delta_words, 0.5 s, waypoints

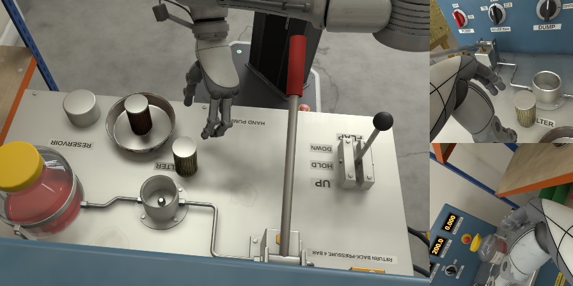R -381 534 747, 53 6 -85, -83 25 -50, 104, tips 9 -10 133, 25 112 135, 7 113 135, -11 113 131. L -26 660 445, -31 92 -23, -53 3 84, 69, tips 12 -8 134, 25 -93 136, 7 -93 135, -11 -44 71. Camera 1612, 1 86 50, 100 -1 0

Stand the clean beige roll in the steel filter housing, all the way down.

R right 0 tipaway 0 L left 22 down 39 near 43 ccw 2 tipleft 1 close 20t502488500i500511500m500512500r500500499
